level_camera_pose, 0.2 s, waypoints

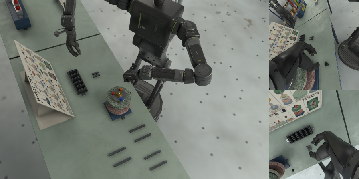R -228 1249 1104, 60 65 -46, -56 76 34, 30, tips 15 24 125, 24 69 125, 6 70 125, -10 40 66, -21 39 59. L 123 1308 952, 0 100 -1, 80 -1 -60, 35, tips 15 -22 124, 23 -71 125, 6 -71 125, -10 -40 66, -21 -39 60. Base. Camera 2294, 9 82 56, 99 -11 0
R443812526560565454444576534030t500500500i500500500m500500500r500500500l500500500 L531827488500600499580499440035t500500500i500500500m500500500r500500500l500500500 B500500500

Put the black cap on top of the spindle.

Rt500499500m500500501 L533840486500600500584500446034
